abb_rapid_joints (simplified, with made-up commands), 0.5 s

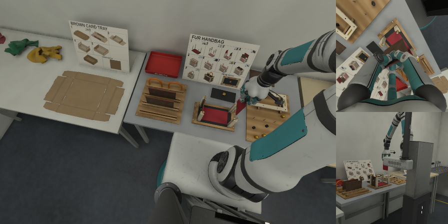R joints 13 9 133 -1 38 -100, 426 -86 280, 0 -1 -100, 4 100 -1, 7, tips 0 -7 145, 11 -4 149, 8 11 146, -7 12 146, -12 -4 147. Torso joints 874. Base. Camera -2 200 938, 38 9 -92, 24 -97 0
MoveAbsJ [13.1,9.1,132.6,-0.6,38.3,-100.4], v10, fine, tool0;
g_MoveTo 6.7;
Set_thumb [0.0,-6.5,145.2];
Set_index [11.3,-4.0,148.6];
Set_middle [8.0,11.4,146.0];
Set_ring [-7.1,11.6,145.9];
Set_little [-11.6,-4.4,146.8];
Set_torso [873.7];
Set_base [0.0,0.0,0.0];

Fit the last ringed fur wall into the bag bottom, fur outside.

MoveAbsJ [15.5,13.3,131.5,-1.8,34.9,-104.9], v80, fine, tool0;
g_MoveTo 0.0;
Set_thumb [2.0,8.4,136.0];
Set_index [-7.7,2.0,136.6];
Set_middle [-1.0,-6.6,134.0];
Set_ring [0.9,-4.4,134.9];
Set_little [10.4,2.6,131.9];
